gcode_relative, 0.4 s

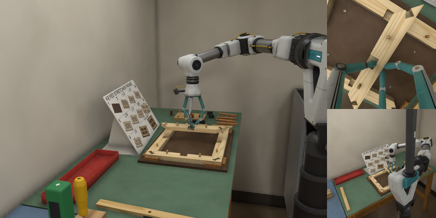R 469 -323 88, -1 3 -100, -18 -98 -3, 17, tips 0 -20 199, 9 9 197, -9 9 197. Base. Camera 446 1044 556, 11 -96 -27, -99 -11 -2

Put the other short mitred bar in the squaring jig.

G91 G1 X-16.9 Y-89.6 Z-0.2 A0.1 B0.3 C0.6 S1.8
M100 (index) 0.8 1.0 0.2
